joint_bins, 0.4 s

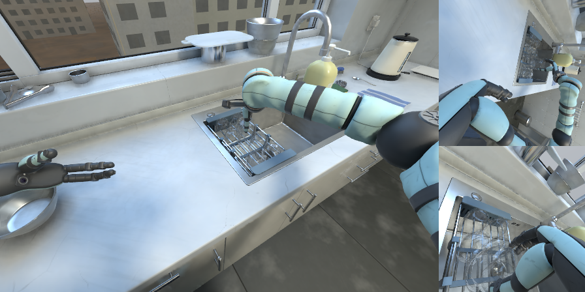R joints 99 39 -77 71 84 -84 93, 693 -94 104, 1 1 -100, 99 -17 0, 58, tips 12 4 105, 18 75 106, 3 74 105. L joints -5 77 32 133 149 -58 126, 378 216 260, 7 -96 26, -45 20 87, 81, tips 12 11 103, 18 -89 104, 4 -89 106. Torso joints 174. Base. Head 0 32. Camera 197 2 473, 72 0 -70, 0 -100 0

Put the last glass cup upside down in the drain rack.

114 125 121 127 111 149 130 136 128 128 128 128 128 128 128 128 128 128 128 128 128 128 128 128 255 128 128 128 128 128 128 128 128 128 128 128 128 128 128 128
